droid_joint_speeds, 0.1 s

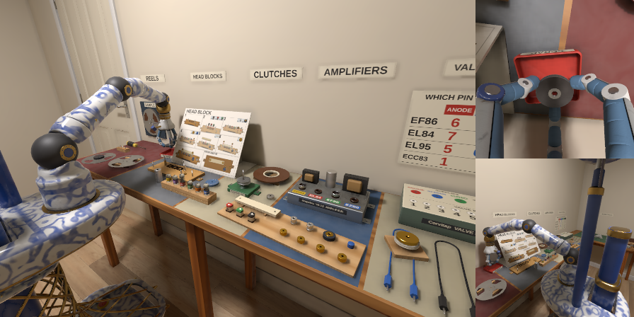R joints -18 56 8 54 -7 70 -42, 636 220 847, 1 0 -100, 40 92 0, 46, tips 0 -31 146, 27 15 146, -27 15 146. Torso joints 458. Base. Camera -153 -837 1220, 75 55 -35, 58 -82 -4

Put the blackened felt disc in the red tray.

[-0.04, 0.06, -0.12, -0.09, 0.10, 0.02, 0.57, 0.78, 0.000, 0.000, 0.000, 0.000, 0.000, 0.000, 0.000, 0.000, 0.000, 0.000, 0.000, 0.000, 0.00]
